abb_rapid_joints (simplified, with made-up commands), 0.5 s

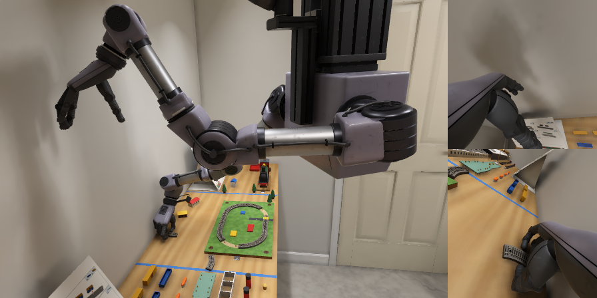R joints 27 29 42 66 -69 -87, 494 -456 858, 1 2 -100, 61 79 2, 20, tips 16 22 108, 23 71 110, 5 43 74, -11 40 66, -27 37 59. L joints 80 -22 71 162 115 -172, 623 -33 1485, 0 0 -100, -100 0 0, 96, tips 15 12 123, 26 -105 124, 5 -106 125, -16 -106 122, -40 -102 103. Torso joints 790. Base. Camera 481 676 1606, -22 -93 -30, -97 24 -5
T_ROB_R: MoveAbsJ [27.2,29.1,42.2,66.4,-68.6,-87.5], v10, fine, tool0;
T_ROB_R: g_MoveTo 19.7;
T_ROB_R: Set_thumb [15.7,22.3,108.2];
T_ROB_R: Set_index [23.1,70.6,109.8];
T_ROB_R: Set_middle [5.0,43.3,73.9];
T_ROB_R: Set_ring [-11.3,40.1,65.8];
T_ROB_R: Set_little [-27.0,37.5,59.3];
T_ROB_L: MoveAbsJ [80.0,-22.2,71.2,162.2,115.2,-172.3], v10, fine, tool0;
T_ROB_L: g_MoveTo 96.0;
T_ROB_L: Set_thumb [15.0,12.0,123.1];
T_ROB_L: Set_index [25.9,-105.4,124.4];
T_ROB_L: Set_middle [5.0,-106.2,125.3];
T_ROB_L: Set_ring [-16.1,-106.3,121.7];
T_ROB_L: Set_little [-39.7,-102.0,103.2];
Set_torso [789.8];
Set_base [0.0,0.0,0.0];

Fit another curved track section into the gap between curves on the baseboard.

T_ROB_R: MoveAbsJ [27.5,29.0,41.6,66.2,-68.4,-87.8], v10, fine, tool0;
T_ROB_R: g_MoveTo 11.9;
T_ROB_R: Set_thumb [15.0,28.4,108.0];
T_ROB_R: Set_index [22.0,63.9,109.5];
T_ROB_R: Set_middle [5.0,43.3,73.5];
T_ROB_R: Set_ring [-11.4,39.9,65.4];
T_ROB_R: Set_little [-27.4,37.8,58.9];
